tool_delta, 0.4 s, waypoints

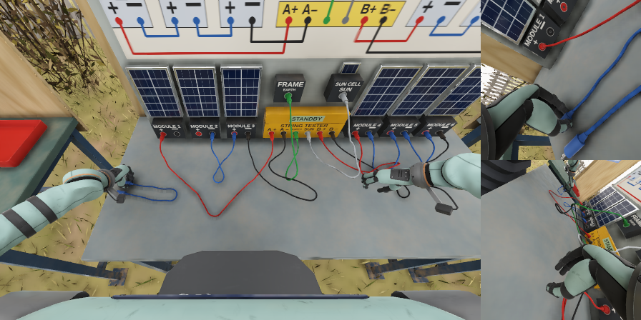R 409 545 279, 6 99 13, -91 0 42, 26, tips 13 20 105, 18 58 105, 3 59 106. L -397 619 338, -15 99 6, -15 4 -99, 9, tips 12 -27 104, 18 -48 105, 4 -49 105. Base. Head 0 54. Camera 632, 0 82 57, 100 0 0

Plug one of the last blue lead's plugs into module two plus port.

R499500500500500500499t500501500i502500500m501500500 L497499483500500501491t503481493i499513495m500504498 B500501500
